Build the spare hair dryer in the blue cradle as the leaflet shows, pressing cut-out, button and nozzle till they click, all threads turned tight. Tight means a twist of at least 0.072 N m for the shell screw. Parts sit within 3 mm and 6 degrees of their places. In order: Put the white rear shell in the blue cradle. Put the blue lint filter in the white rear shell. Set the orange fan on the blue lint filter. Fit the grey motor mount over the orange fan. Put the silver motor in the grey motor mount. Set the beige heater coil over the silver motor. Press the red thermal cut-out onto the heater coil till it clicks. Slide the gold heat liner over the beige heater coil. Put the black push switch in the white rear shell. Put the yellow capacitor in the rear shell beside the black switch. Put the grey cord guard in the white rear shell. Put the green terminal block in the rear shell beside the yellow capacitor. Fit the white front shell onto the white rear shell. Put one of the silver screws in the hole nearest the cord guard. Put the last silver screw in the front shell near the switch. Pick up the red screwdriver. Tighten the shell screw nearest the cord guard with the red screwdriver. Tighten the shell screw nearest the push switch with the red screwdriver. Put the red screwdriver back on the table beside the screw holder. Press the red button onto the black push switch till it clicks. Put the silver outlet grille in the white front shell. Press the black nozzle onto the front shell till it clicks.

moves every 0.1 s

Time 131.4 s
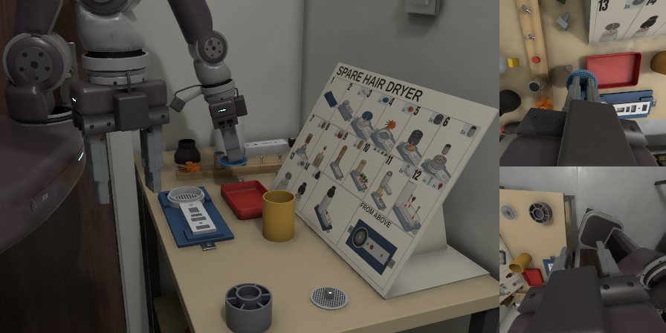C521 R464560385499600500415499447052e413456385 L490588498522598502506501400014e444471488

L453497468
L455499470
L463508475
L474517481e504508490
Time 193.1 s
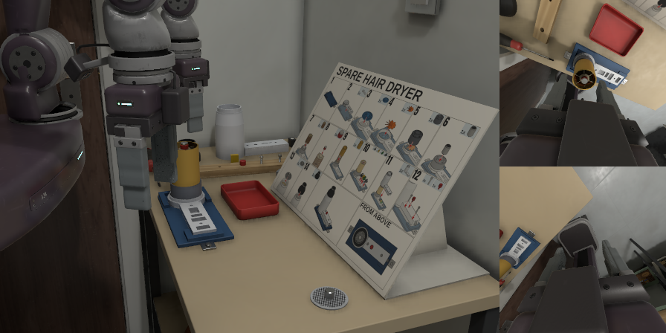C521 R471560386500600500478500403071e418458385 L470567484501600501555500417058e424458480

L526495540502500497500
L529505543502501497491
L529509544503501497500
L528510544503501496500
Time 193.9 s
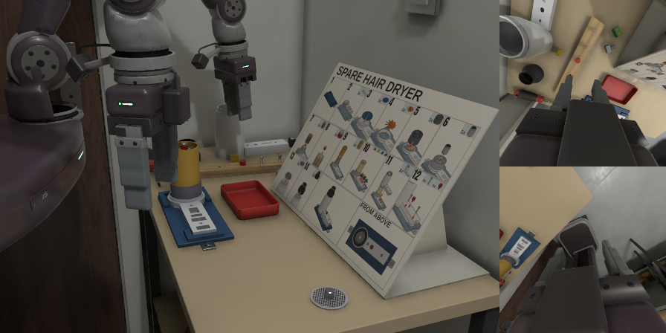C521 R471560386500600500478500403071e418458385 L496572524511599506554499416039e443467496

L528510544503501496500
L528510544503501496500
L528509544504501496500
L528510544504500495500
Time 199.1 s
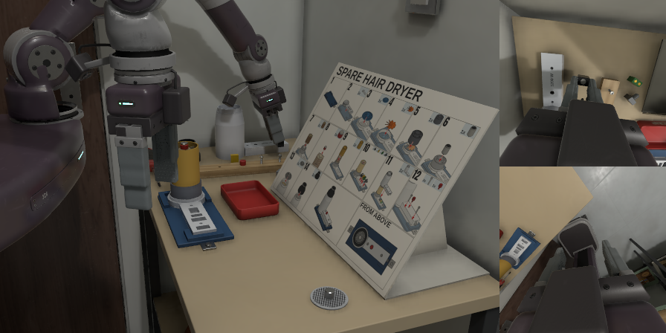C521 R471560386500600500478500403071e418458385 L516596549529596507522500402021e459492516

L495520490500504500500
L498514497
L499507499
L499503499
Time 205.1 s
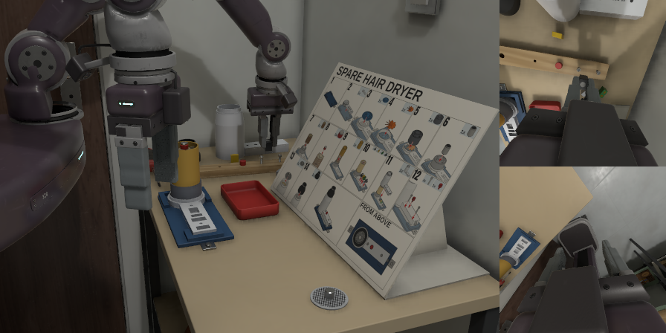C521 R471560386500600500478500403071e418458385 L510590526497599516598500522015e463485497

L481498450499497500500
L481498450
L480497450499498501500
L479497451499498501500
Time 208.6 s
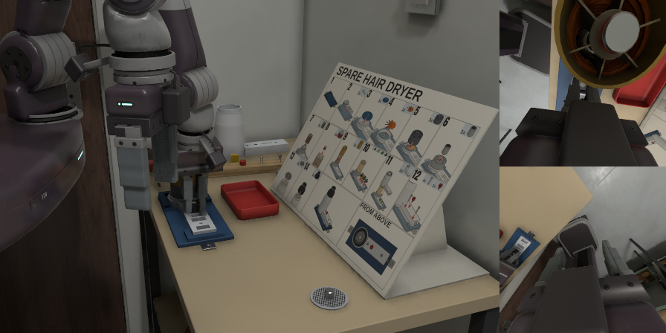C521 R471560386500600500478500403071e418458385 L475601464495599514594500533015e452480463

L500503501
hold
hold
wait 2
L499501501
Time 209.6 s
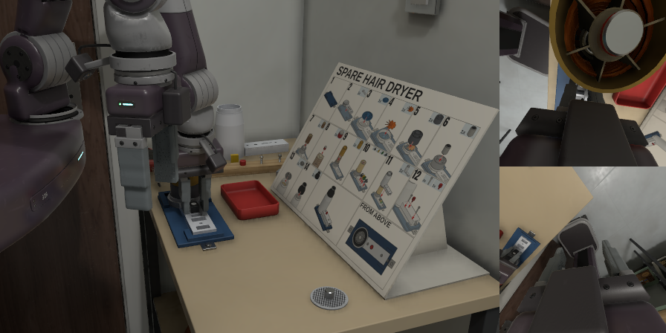C521 R471560386500600500478500403071e418458385 L475601464495599514594500533025e452480463

hold
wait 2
L499488500
L500476501
L506468506500501500500
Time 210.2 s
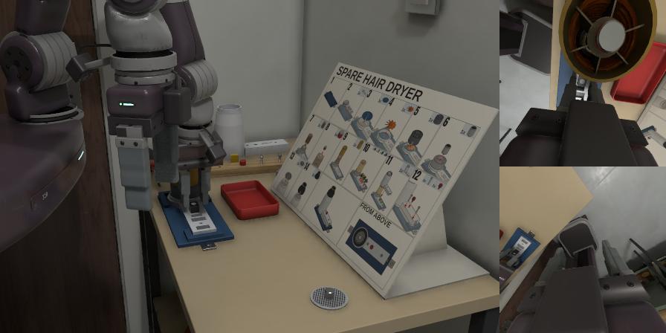C521 R471560386500600500478500403071e418458385 L475596464496599514594499533025e449476464

L514466513501502501500
L526476521503502502500
L536489529504502502500
L537496537505503501500
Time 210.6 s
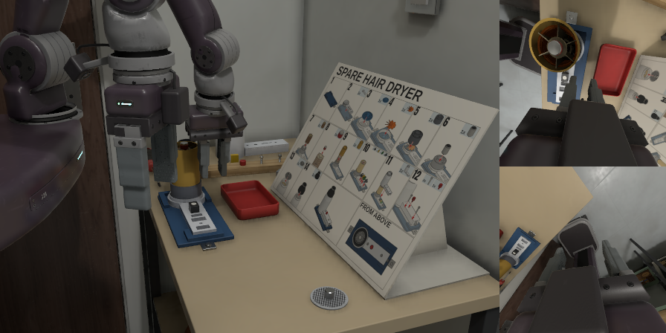C521 R471560386500600500478500403071e418458385 L485586473494598517595500531025e449473470

L532497543506504501503
L522497548506504501500
L512498552505504500500
L504498553505504500500
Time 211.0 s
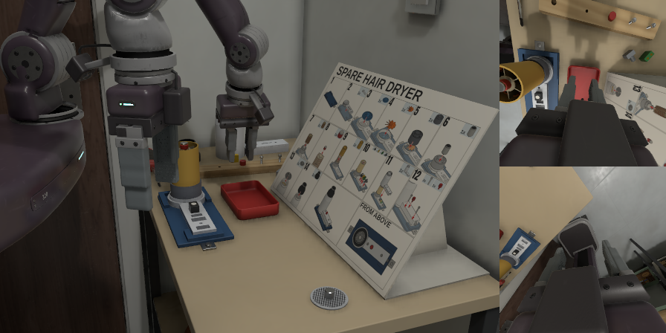C521 R471560386500600500478500403071e418458385 L496585493493597524597500525028e455476478

L499497554505503500500
L496497554505503500500
L494498553505504501504
L492498553505503501500
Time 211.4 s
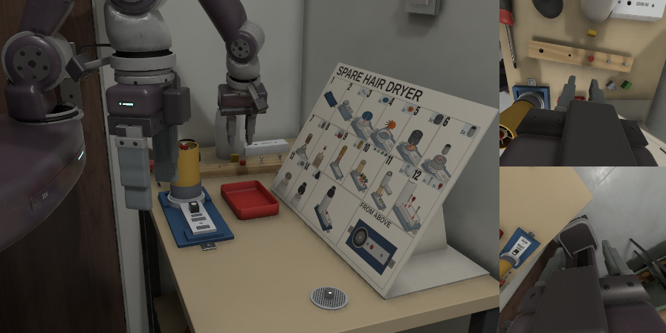C521 R471560386500600500478500403071e418458385 L494584517494595530598500520032e454476489

L491498553505503501500
L492502551505503501500
L493507546505503501500
L496515529
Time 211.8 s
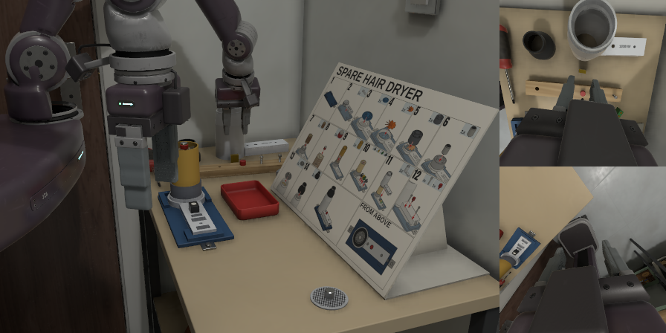C521 R471560386500600500478500403071e418458385 L491585538493593536599501516032e453479499

L498520510
L499515502
L499507500
hold
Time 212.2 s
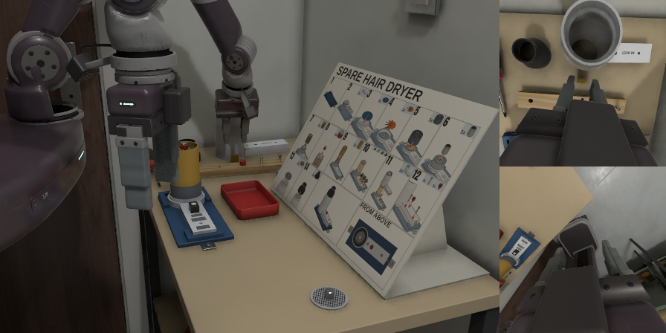C521 R471560386500600500478500403071e418458385 L490592541493593537599501516032e456483501

hold
hold
hold
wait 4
L499511498500499499500
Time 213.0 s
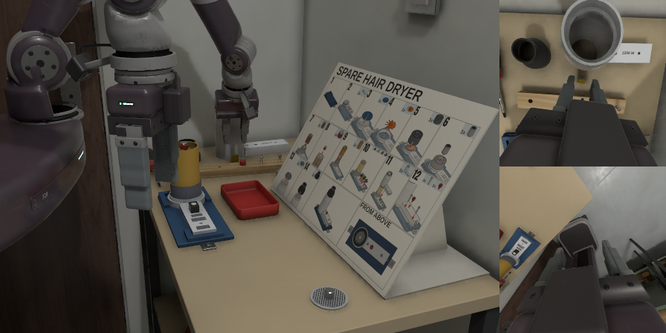C521 R471560386500600500478500403071e418458385 L490592541494593537599501516032e456483501

L499522497500498499500
L499524498
L499520499
L499511499
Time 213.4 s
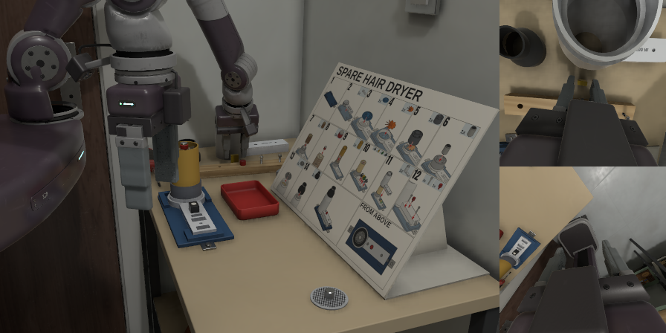C521 R471560386500600500478500403071e418458385 L490601541493593537598500518032e460490503

hold
hold
hold
L499499500500499500468
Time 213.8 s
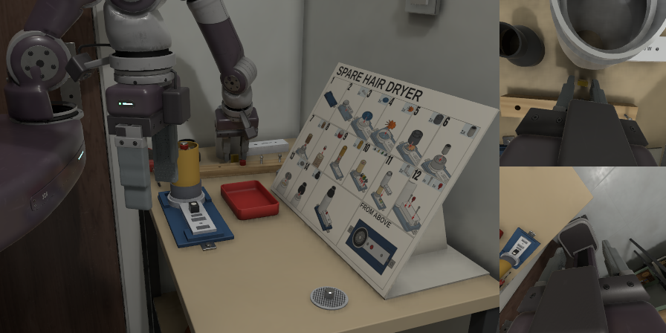C521 R471560386500600500478500403071e418458385 L490603540494593537598500517032e460490503

hold
hold
hold
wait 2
L499485500
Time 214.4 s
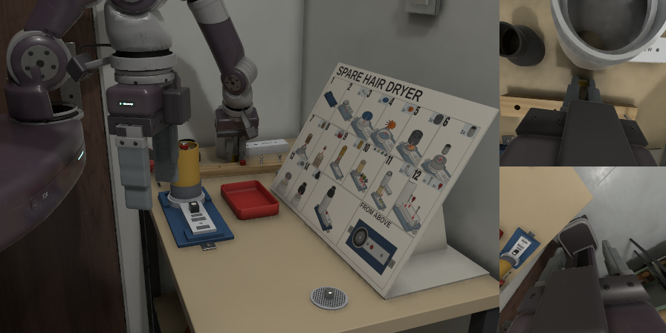C521 R471560386500600500478500403071e418458385 L490603541493593537598500518018e461491503

L499472497
L499469482
L499472467500498500500
L499482455
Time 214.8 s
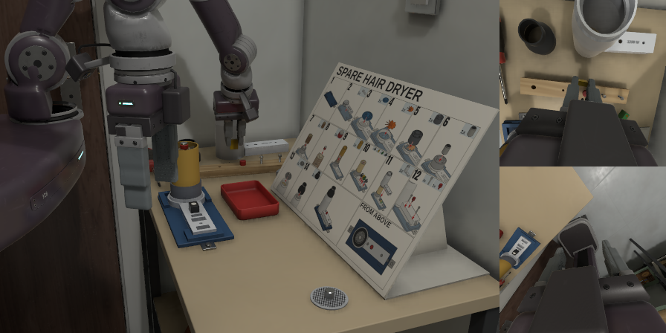C521 R471560386500600500478500403071e418458385 L490590531493592538598499520018e456481497

L498492448499497501500
L498497446499497501500
L498498447500497500500
Re500501500 L497498446500497500500e503496471
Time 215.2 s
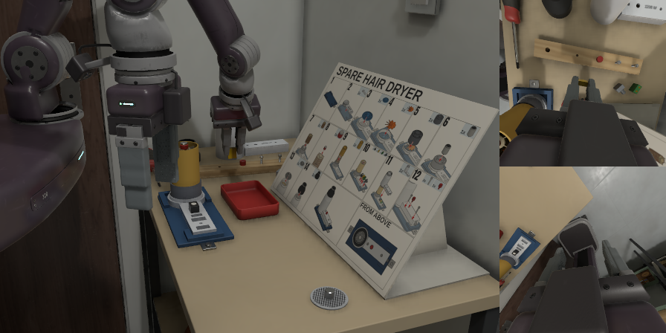C521 R471560386500600500478500403071e418458385 L490588511492592538597499523018e455479484

L496497446
L495497446499498500500
L492498447499497500500
L488498448499497501500
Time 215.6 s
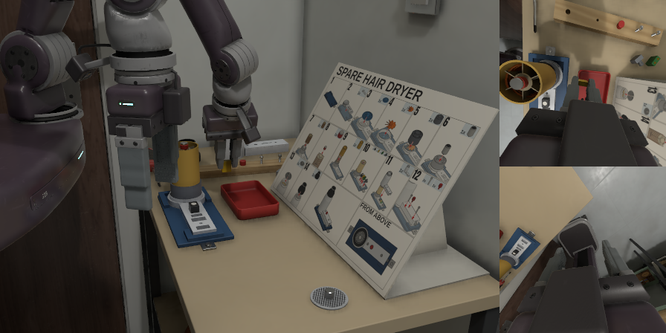C521 R471560386500600500478500403071e418458385 L488587485490592538596499527018e454477471

L484498449499497501500
L478497451499496500500
L474499455499496500500
L477510464
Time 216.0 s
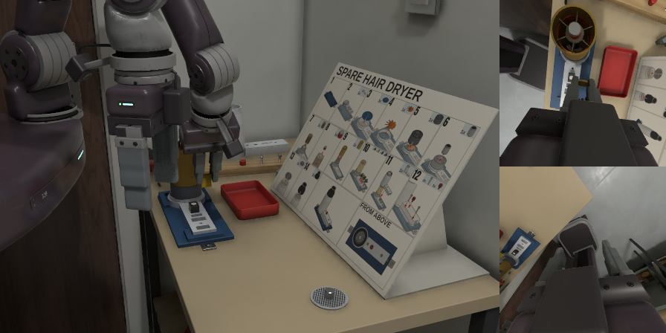C521 R471560386500600500478500403071e418458385 L479587464489592537595499531018e450477459

L483520475499498501500
L491521487
L497517495
L499511499
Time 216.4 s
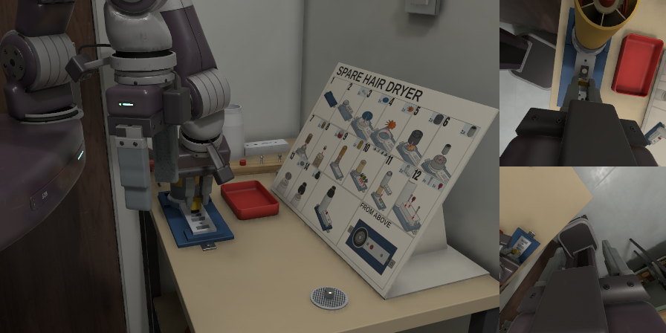C521 R471560386500600500478500403071e418458385 L476595459487592536595501533018e452482453

L499505501
hold
L499500500
hold
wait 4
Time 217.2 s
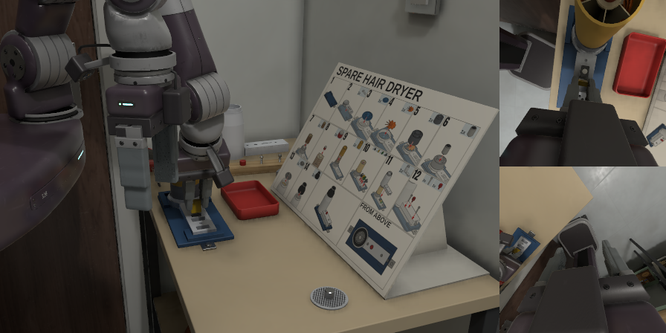C521 R471560386500600500478500403071e418458385 L476596459487592536595500533018e453483453

L500502501
L500505501499500500500
L500506500
L499506500
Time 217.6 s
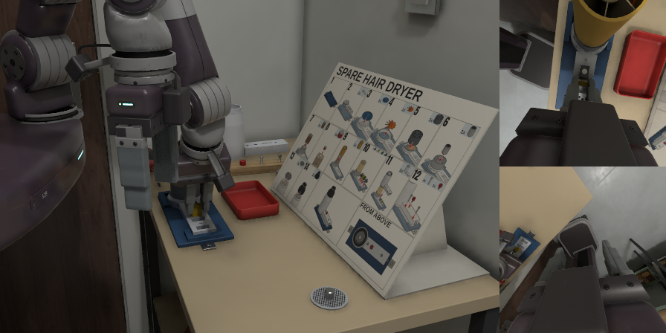C521 R471560386500600500478500403071e418458385 L476599459487593535595501533018e454484453

L499506500
L499506500
L499504500
hold
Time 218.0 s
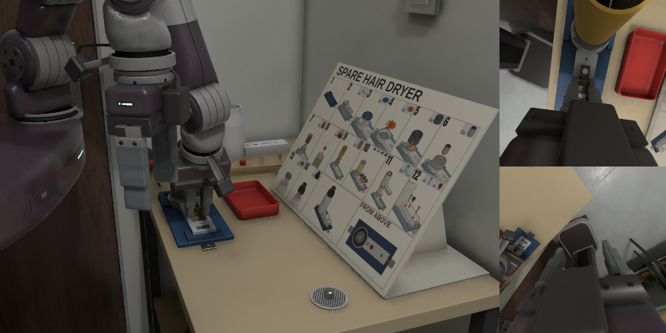C521 R471560386500600500478500403071e418458385 L476600459487592536595500533018e455485452

hold
L499502501
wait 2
L499501501
L499500501500500500510
hold
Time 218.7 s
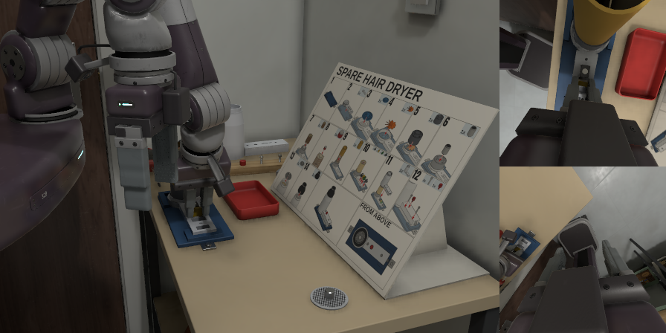C521 R471560386500600500478500403071e418458385 L476600459487593536595500533028e454485452

hold
hold
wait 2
L499487500
L500475501499501500500
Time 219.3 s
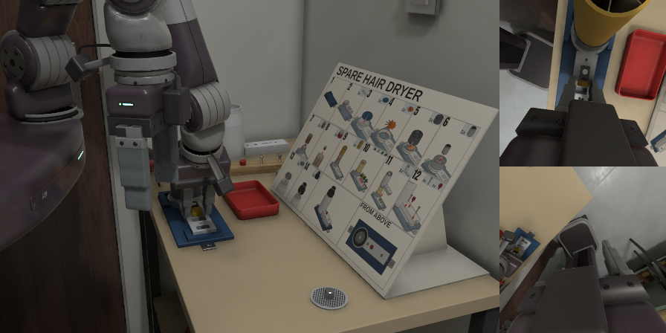C521 R471560386500600500478500403071e418458385 L476598459487593536595500533028e453484453

L502469505499507500500
L507468511499514500500
L515477521497523501500
L522488530496531501503
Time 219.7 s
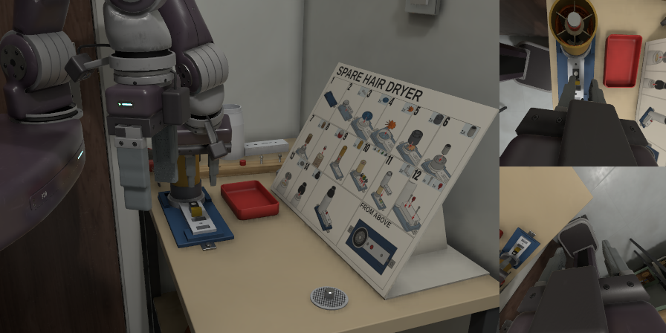C521 R471560386500600500478500403071e418458385 L480586464495594534599502512028e447475459

L525495533496535501500
L524499531496536501500
L524500530496536501500
L523500530496536501500
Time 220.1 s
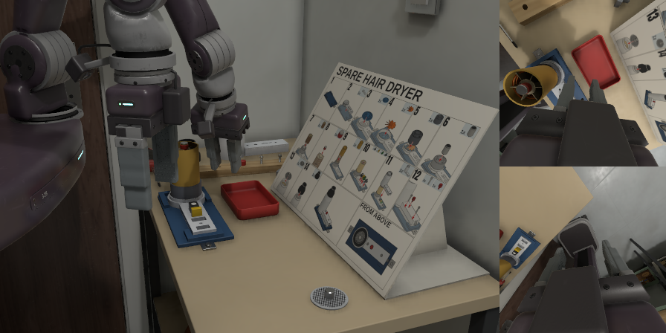C521 R471560386500600500478500403071e418458385 L491585478509596526591502459031e447472470

L522500529496536501500
L522499529497536501500
L522499530498536502503
L522500530499536504500
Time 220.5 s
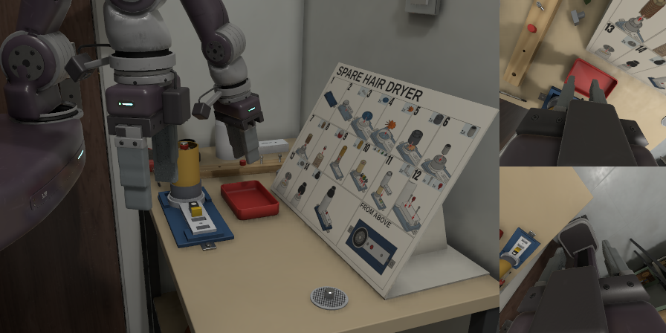C521 R471560386500600500478500403071e418458385 L500585491518598513556501417034e451471481

L522500530499535504500
L521499530499535504500
L520499530500536504500
L519500530500537504500
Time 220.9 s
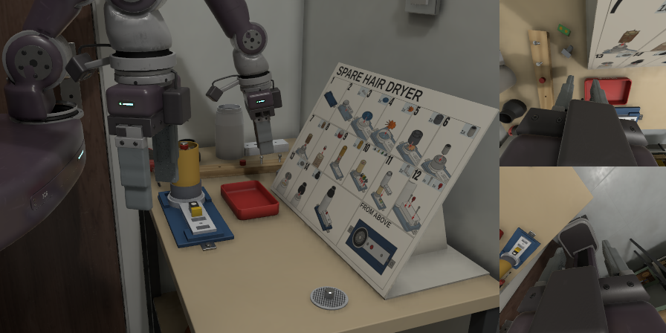C521 R471560386500600500478500403071e418458385 L510585504515599502506501400034e457476491

L518503529500536504503
L517508527500533503500
L510516517500521502500
L503521506
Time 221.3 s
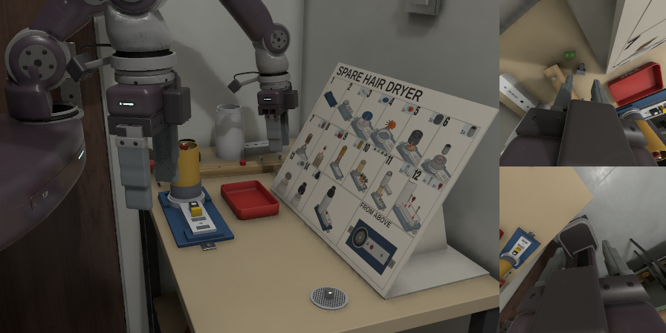C521 R471560386500600500478500403071e418458385 L517589516509599495461499408037e464485500

L500515500
L499506499
hold
L499500500
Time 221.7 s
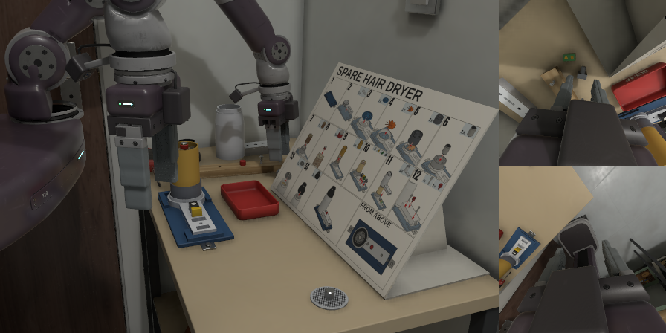C521 R471560386500600500478500403071e418458385 L517594516509599496461500408037e465487500

hold
hold
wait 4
L500510499
L500520499500499499500
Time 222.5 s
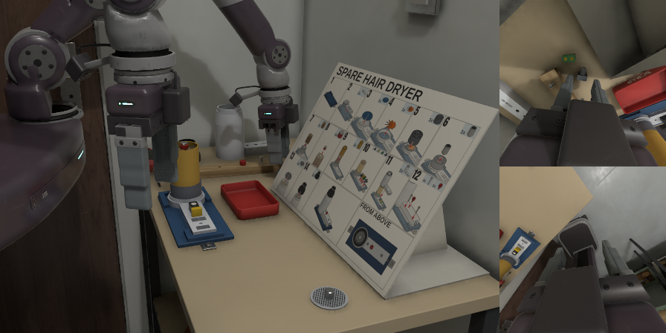C521 R471560386500600500478500403071e418458385 L517597516509599496461500408037e466489501

L500522500500498499500
L500518500
L499509499
L499502499
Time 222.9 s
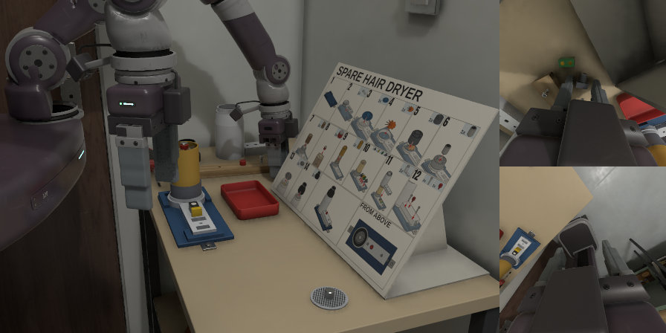C521 R471560386500600500478500403071e418458385 L517604516510599496463500407037e469493501

hold
L499499500500500500463
hold
hold
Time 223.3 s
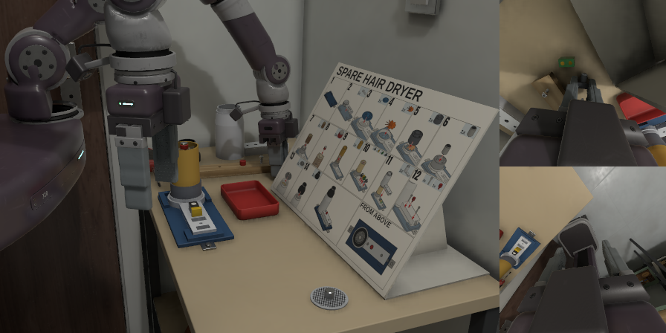C521 R471560386500600500478500403071e418458385 L517604516510599496463500407021e469494502

hold
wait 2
L499486500
L498473498500501500500
L492467487500505500500
